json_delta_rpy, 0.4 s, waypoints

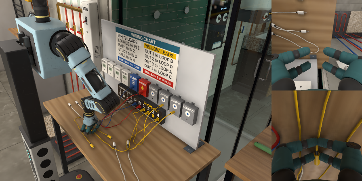R 188 -95 -6, 0 -1 -100, -96 -27 0, 0, tips 19 -5 108, 19 7 108, -19 11 107, -19 -11 107. L 362 341 204, 4 0 -100, 1 100 0, 24, tips 19 20 109, 19 -20 109, -19 -20 109, -19 20 109. Base. Camera -268 -1089 884, 55 68 -49, 78 -62 1

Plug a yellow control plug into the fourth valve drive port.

{"right": {"position": {"x": 58.5, "y": -51.5, "z": 146.1}, "rotation": {"roll": 2.9, "pitch": 0.7, "yaw": -12.4}, "thumb": {"thumb_x": 0.0, "thumb_y": 12.0, "thumb_z": -11.0}, "index": {"index_x": 0.0, "index_y": -18.1, "index_z": -17.6}, "middle": {"middle_x": 0.0, "middle_y": -16.9, "middle_z": -15.2}, "ring": {"ring_x": 0.0, "ring_y": 17.3, "ring_z": -15.3}}, "left": {"position": {"x": 0.0, "y": -0.3, "z": 0.2}, "rotation": {"roll": 0.1, "pitch": 0.0, "yaw": 0.0}, "thumb": {"thumb_x": 0.0, "thumb_y": -0.1, "thumb_z": -0.1}, "index": {"index_x": 0.0, "index_y": -0.7, "index_z": 0.2}, "middle": {"middle_x": 0.0, "middle_y": 0.1, "middle_z": 0.0}}, "base": {"forward": 0.0, "left": -0.1, "turn_left": 0.0}}
